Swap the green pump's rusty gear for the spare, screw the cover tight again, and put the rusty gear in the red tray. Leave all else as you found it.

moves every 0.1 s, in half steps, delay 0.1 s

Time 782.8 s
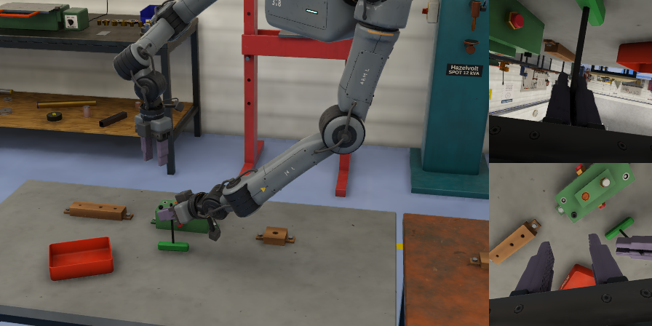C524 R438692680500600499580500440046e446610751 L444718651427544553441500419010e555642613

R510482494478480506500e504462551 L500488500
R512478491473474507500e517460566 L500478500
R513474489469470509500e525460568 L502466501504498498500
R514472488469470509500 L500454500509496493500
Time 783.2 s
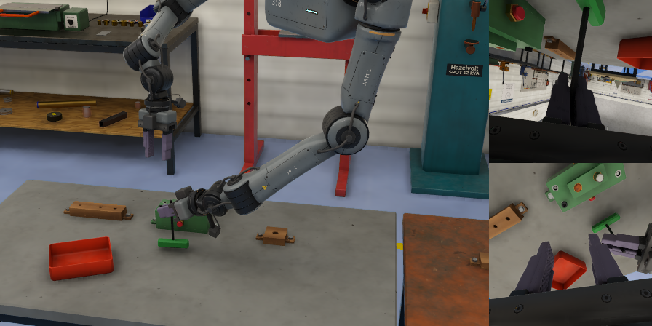C524 R440688678497598482589495455046e447603761 L444715651427544553441500419010e557643614

R516472489469470509500 L502462501524490479500
R514472488469470509500 L502476501540482464500
R513470489469470509500 L504484505547478456500
R513470489468470511500 L503488502550476455500
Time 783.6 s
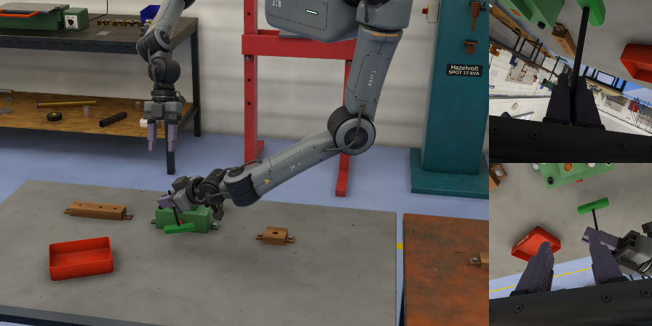C524 R444681675497591459597494478046e451592773 L445707652431547556453530417010e561644616

R516470489467470508500 L504490500550476455500e480494525
R518470490467470508500 L504490500551478454500
R517470491469470509500 L503488502551478454500
R517472491472472509500 L503490502551476454500e481496500
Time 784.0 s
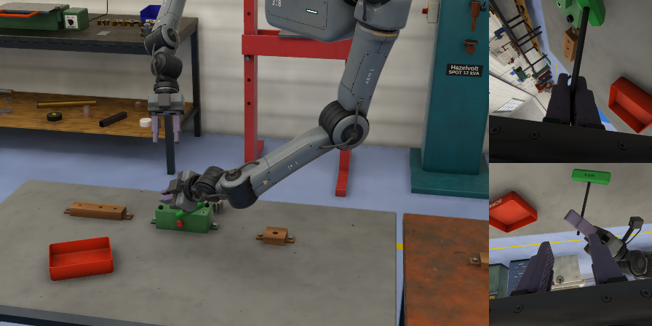C524 R447675673503578438600498502046e453581780 L446705652438547562486572432010e557643621

R513478494475478506500 L503488502551476454500e483498490
R509484496483484506500 L504488500551478454500e483496485
R505492499492492502500 L502488501551478454500e483496481
L502488501549476453500e484496488
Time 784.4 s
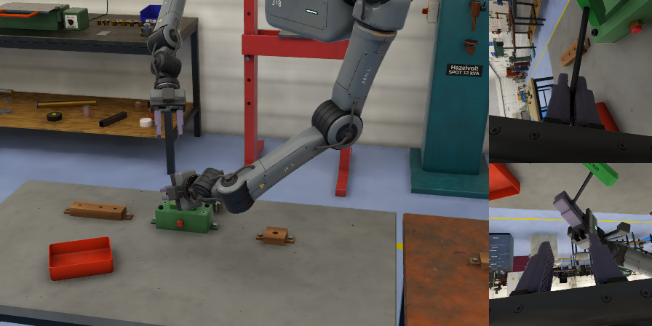C524 R450670672509568427598505517046e453576782 L447702652442542569525590466010e553642620

L503488502551476454500e487496490
R500500500500500500500 L503486502551478454500e486496492
L503488499551478454500e489498491
L500486500551478454500e492496493
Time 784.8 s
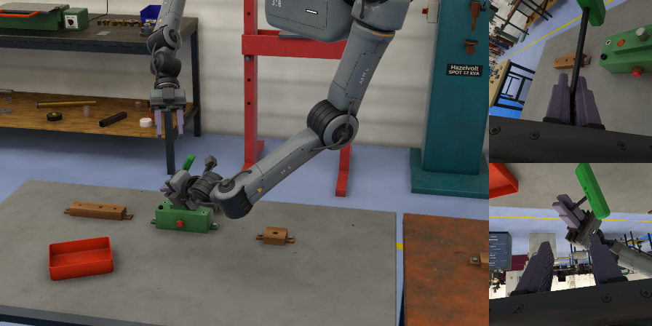C524 R450670672510567427598505518046e453576782 L447700653443535574559580507010e550641618

L502488501550478455500e497498493
L502488501545480459500
L502492501533484468500
L500494500521490480500e503500499
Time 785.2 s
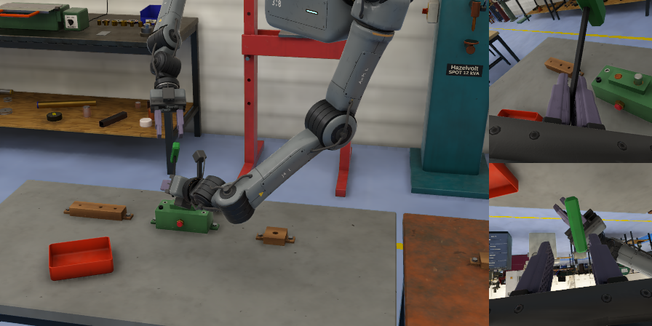C524 R450670672510567427598505518046e453576782 L448697653441527576577549542010e549641617

L500496500511496493500
hold
L500500500501500498500
R500500500
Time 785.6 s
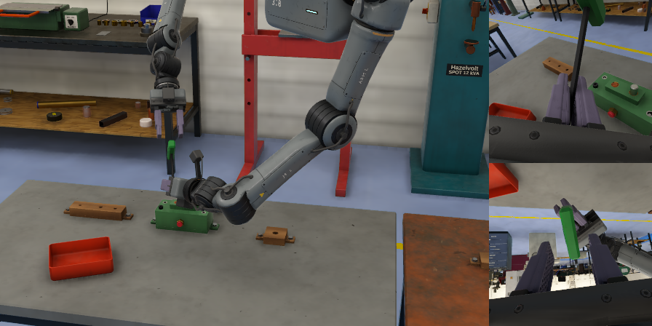C524 R450670672510567427598505518046e453576782 L448697653440525576578541548010e549641617

hold
R499502497
R502508489
R502518480
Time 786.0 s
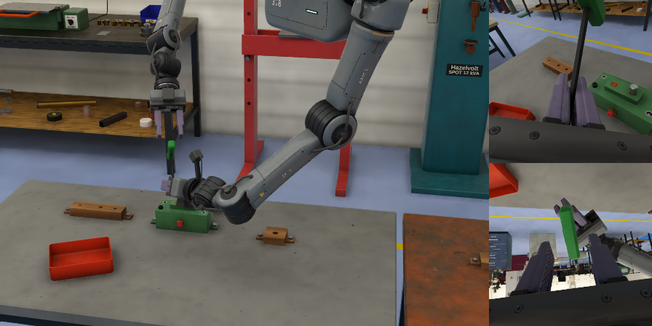C524 R450670671510567427598505517046e453577782 L448697653440526576578540548010e549641617

R505526473500502500500 L500498500
R504532465499502497500
R504532465
R503530467
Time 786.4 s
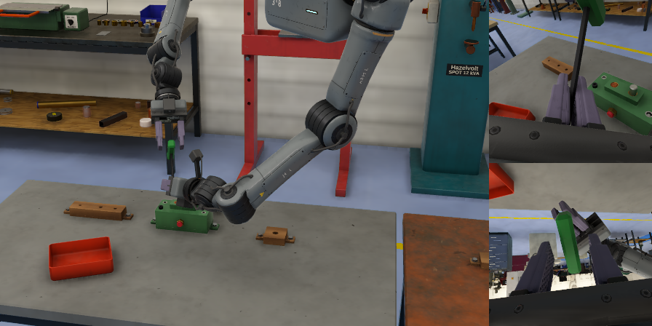C524 R451677665510567426599503517046e454587779 L448697653440526576578540548010e549641617

R504528470
R504528470 L500500500
R504524474
R502518480
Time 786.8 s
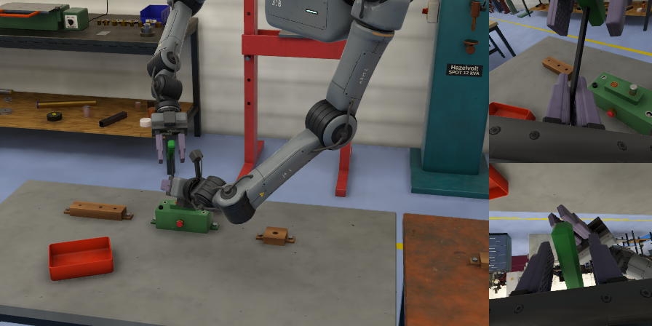C524 R452683658510567426599503517046e455597774 L448697653440526576578540548010e549641617

R502510489
hold
R500500500
hold
R500500500500500500460
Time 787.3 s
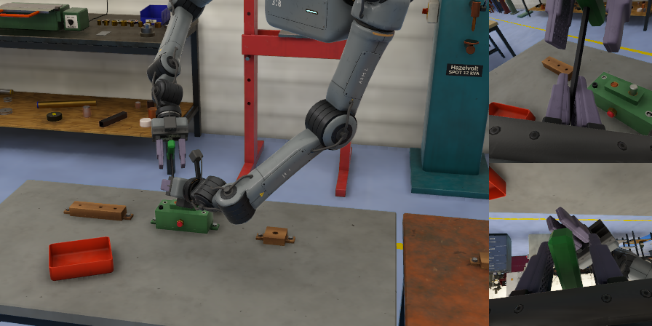C524 R452685656510567427599504517046e456601772 L448697653440526576578540548010e549641617

R500500500500500500460
R500500500500500500460
hold
R500500500500500500460
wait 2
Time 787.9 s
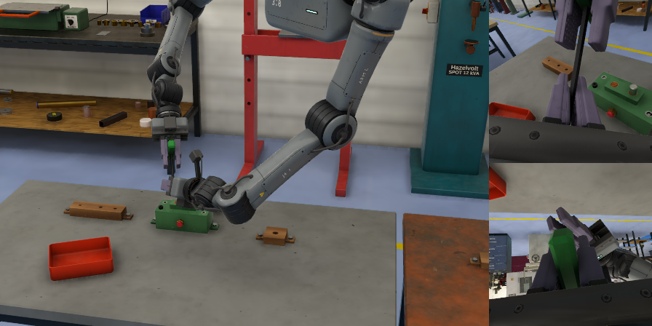C524 R452685656510567427599504517022e456601772 L448697653440526576578540548010e549641617

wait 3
L500500500500500500540
L500500500500500500540
L500500500500500500540
L500500500500500500540
L500500500500500500538
hold
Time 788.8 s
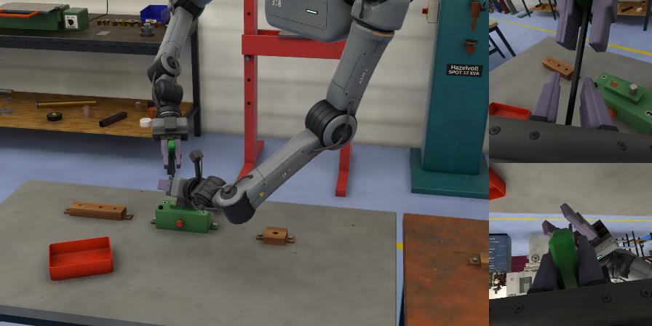C524 R452685656510567427599503517022e456601772 L448697653440526576578541547035e549641617

hold
hold
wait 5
Le506502490
Le509502482
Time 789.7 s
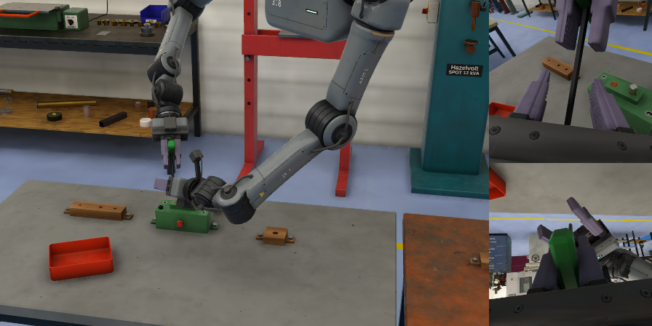C524 R452685656510567427599504517022e456601772 L448697653440526576578541547052e549641617

L503498495
L510494487e517504487
L522492476
L533488457
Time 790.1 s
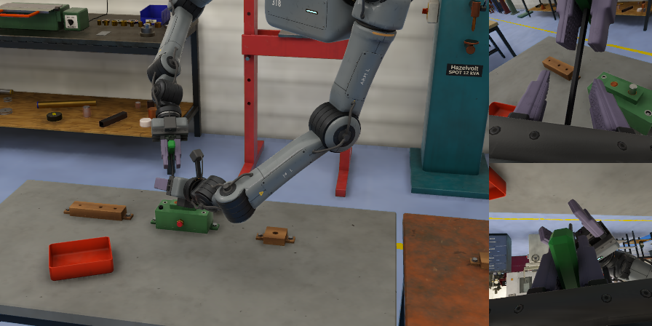C524 R452685656510567427599504517022e456601772 L449696652440526576578541548052e552641614

R499500502502502501500 L538484448501496498500
R494502506507508500500 L542486446504484493500
R491506515515516495500 L541494447505470487500
R485510526524526491500 L531502456507460481500
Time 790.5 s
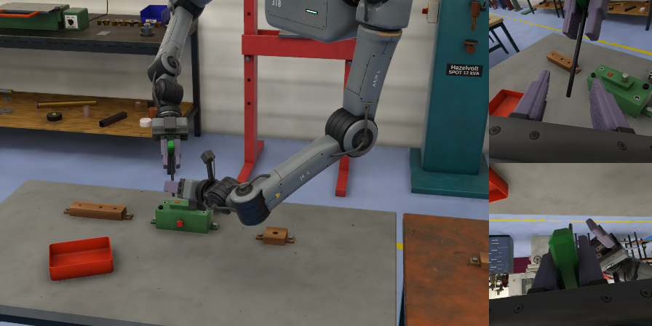C524 R451685656508569428599503514022e456601772 L457693641437527573576538552052e563644613

R481510533532534489500 L523506462507454476500
R477512535538538488500 L521506464507452476500
R479512536538538488500 L521508464507450476500
R480512537538538488500 L523510462507450476500
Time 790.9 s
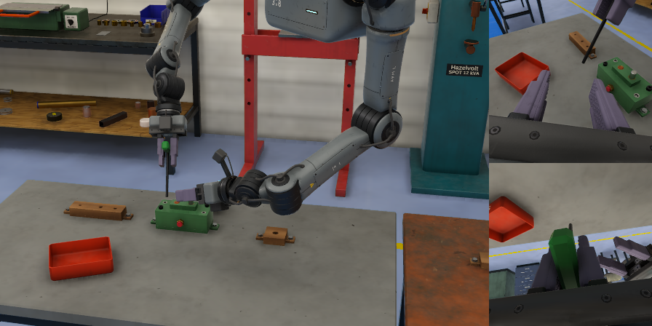C524 R448688663499583445599494489022e455600772 L463694632422536551560523577052e579644629

R479512539539538489500 L525510466507450476500e548476568
R480510537539538489500 L526510464508450475500e554476546
R483510536539538486500 L527510463507452476500e552480531
R483510536538538488500 L526508464507452476500e541480529
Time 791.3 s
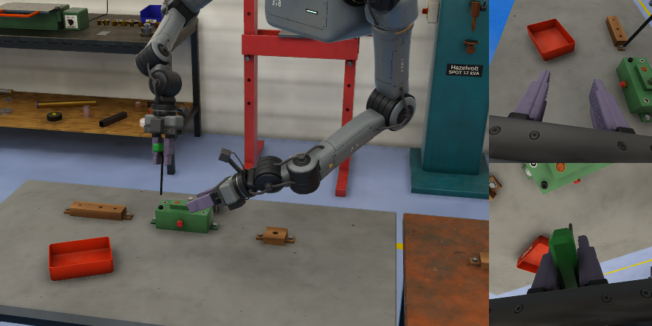C524 R443690671495596472591493459022e451605764 L469696623416549522530509595052e590639644

R485508533535536488500e468516437 L528508465507452476500e532480528
R489504526527526490500e465498449 L529510466507452476500e525486517
R493502516517516494500e473492468 L531510467507450476500e518494506
L531510467507450476500e503498502
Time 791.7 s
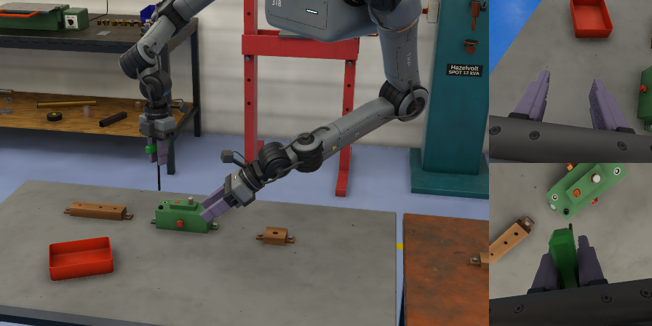C524 R440692678499600496577499436022e445608752 L475698615423564495494501600052e598635649

R501500503 L531510472507456476500e491502499
L522506478504466481500e488504497
L515504486503478488500e486502503
L507504492501490494500
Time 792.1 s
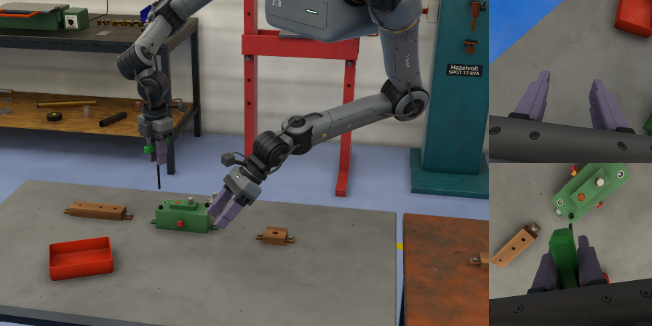C524 R440692679500600500575500434022e443607750 L482700609440576476462499593052e598635648

hold
hold
hold
hold
R500512500500518500500e493494496
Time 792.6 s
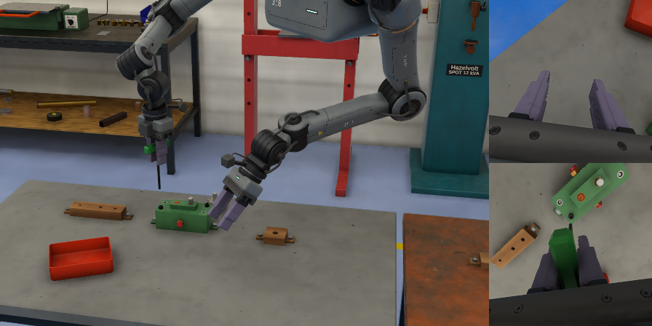C524 R440692679500600500575500434022e443607750 L483700608443578474458500591052e597635649

R501528498500540500500e488488493
R499536497500560500500e492496493
R498540499500572500500e505512496
R500538500500564500500
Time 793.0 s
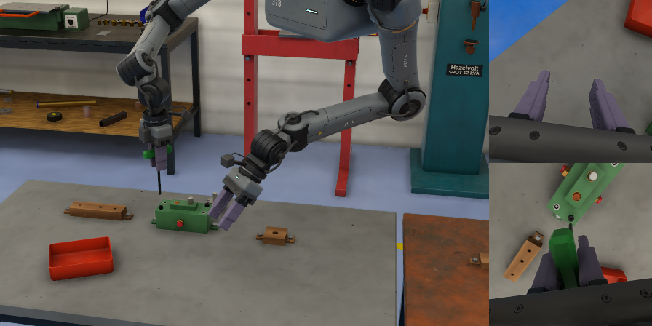C524 R440697679500600500554500416022e442606749 L483700608443578474458500591052e596635649

R503530499500546500500
R501516498500524500500
R500504500500508500500
hold
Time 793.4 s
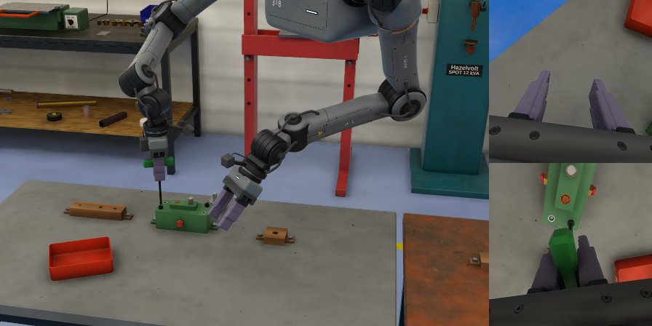C524 R440704679500600501520501402022e444610748 L483700608443578474458500591052e597635649

hold
R500502500
R500504500
R500506500
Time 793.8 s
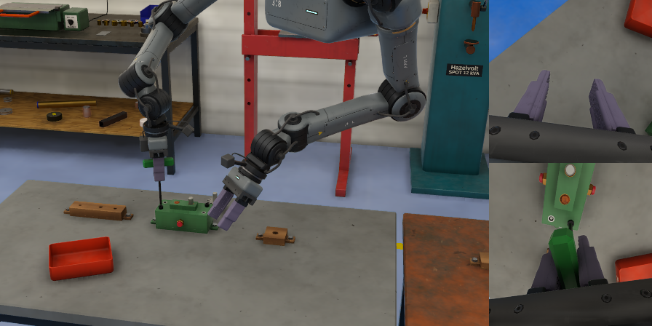C524 R440704679500600500520500402022e444610748 L483700608443578474458500591052e597635649

R500506500
R500506500
R500506500
hold
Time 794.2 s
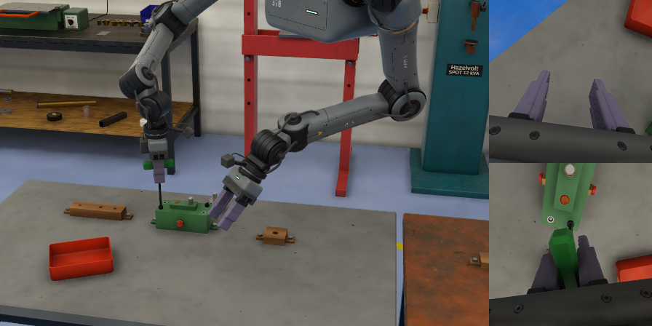C524 R440706679500600500520500402022e445611748 L483700608443578474458500591052e597635649

hold
R502506501500490500500
R502506501500478500500
R502506501500466500500
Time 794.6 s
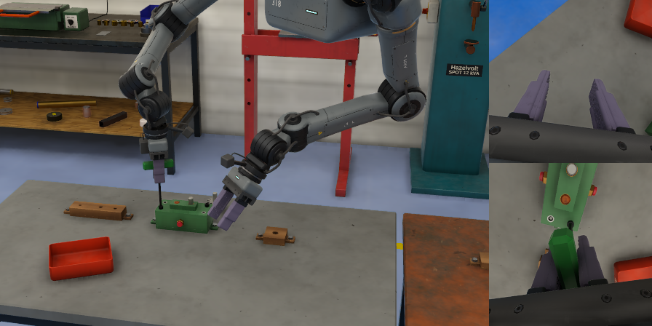C524 R440706679500600500525500403022e444611748 L483700608443578474458500591052e597635649

R500506500500456500500
R500506500500454500500
R502506501499454502500
R502506501499452502500
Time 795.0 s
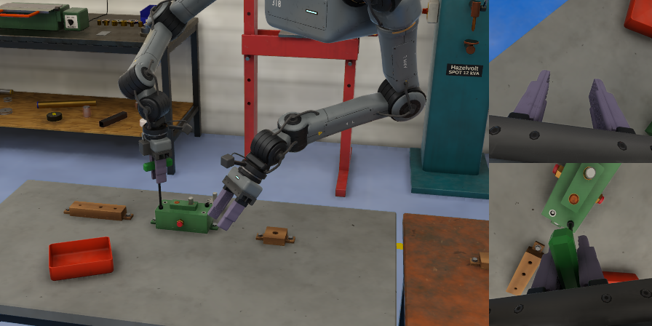C524 R440706679500600501554500416022e443610747 L483700608443578474458500591052e597635649

R500506500500452500500
R499504502500452500500
R500502500500454500500
R500498500500454500500
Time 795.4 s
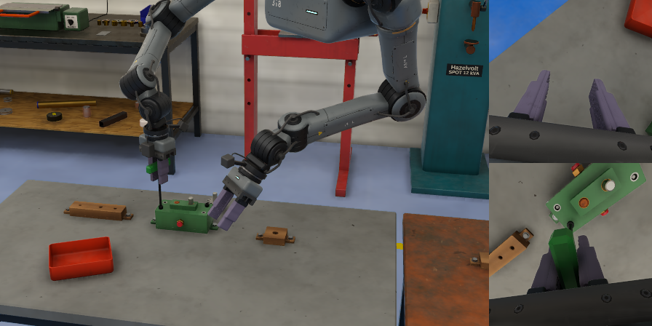C524 R440706679500600500581500441022e442608748 L483700608443578474458500591052e597635649

R500498500500454500500e490486497
R500500500500462500500
R500500500501474498500
R500500500500488500500
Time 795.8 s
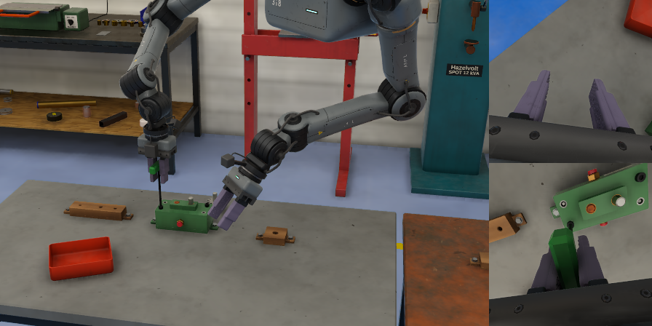C524 R440706679500600500595500468022e441606747 L483700609443578474458500591052e596635649

hold
hold
hold
R500498500500478500500
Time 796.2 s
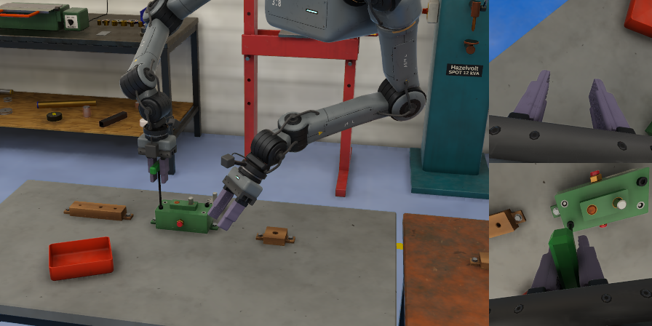C524 R440706679500600500596500471022e441606747 L483700608443578474458500591052e596635649

R500498500500454500500
R500498500501430498500
R500498500501412498500
R500498500500404500500
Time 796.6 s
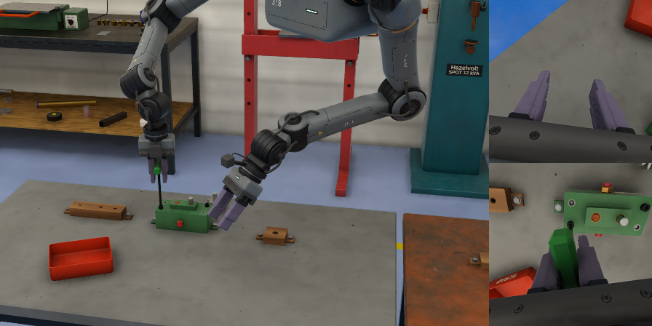C524 R440706679500600500599500513022e440605746 L483700608443578474458500591052e596635649

R500498500500402500500
R500498500500402500500
R500498500500402500500e485484491
R500500500500402500500
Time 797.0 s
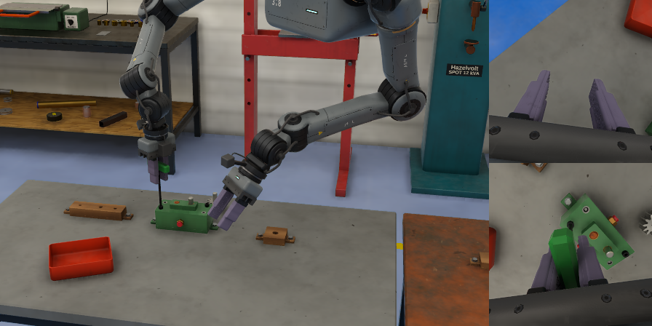C524 R440706679500600500564500577022e438603745 L483700608443578474458500591052e596635649

R500500500500402500500
R500500500500402500500
R500498500500402500500
R500498500500402500500
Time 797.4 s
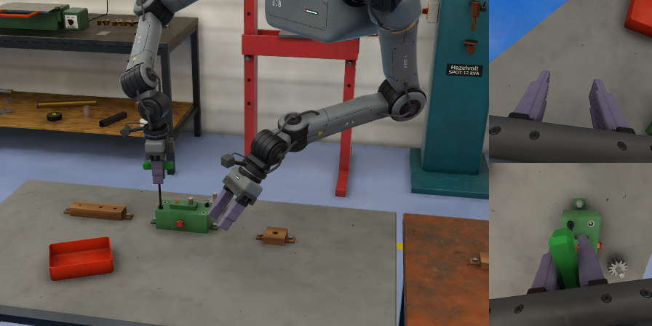C524 R440706679500600500493500600022e435599744 L483700608443578474458500591052e597635649

R500498500500402500500e488482488
R500498500500402500500
R500498500500402500500
R500500500500402500500
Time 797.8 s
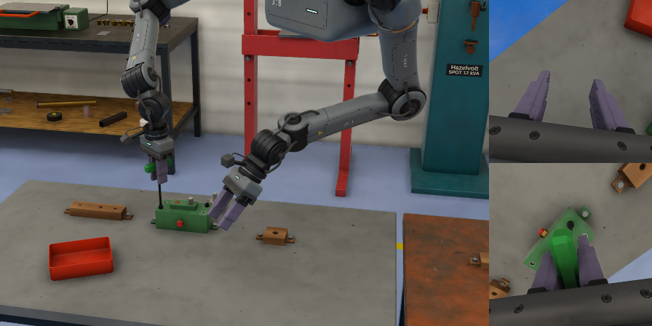C524 R440706679500600500427500568022e432596741 L483700608443578474458500591052e596635649

R500500500500402500500
R501498498500402500500
R501498498500402500500
R500498500500402500500e488482486
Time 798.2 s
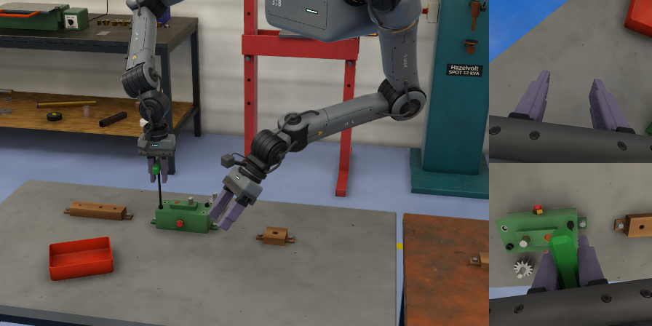C524 R440706679500600500400500499022e431594739 L483700608443578474458500591052e596635649

R500498500500406500500
R500498500500424500500
R500498500500446500500
R500494500500470500500
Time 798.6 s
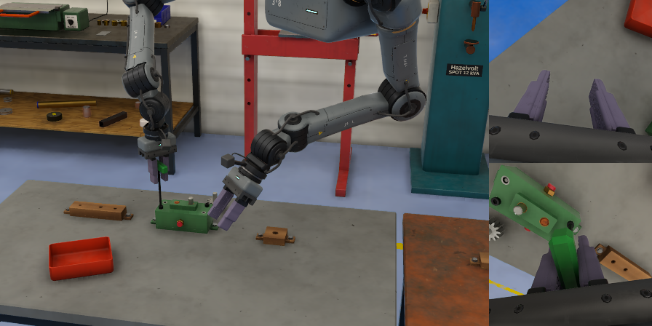C524 R440706679500600500420500440022e428590737 L483700608443578474458500591052e596635649

R500488500500494500500
R500490500500522500500
R500494500500546500500
R500498500500574500500
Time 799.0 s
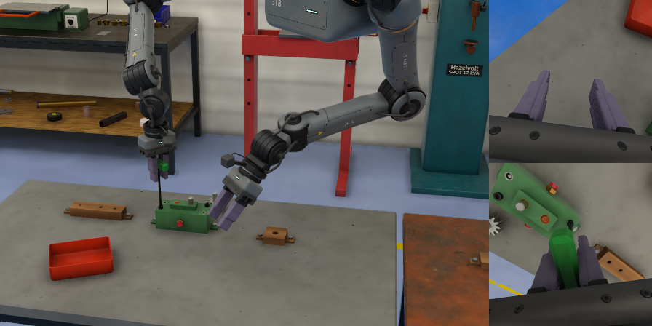C524 R440705679500600500418500443022e428589737 L483700608443578474458500591052e596635649

R498498499500596500500
R497500501500604500500
R500500500500606500500
R502500501500606500500e507510509
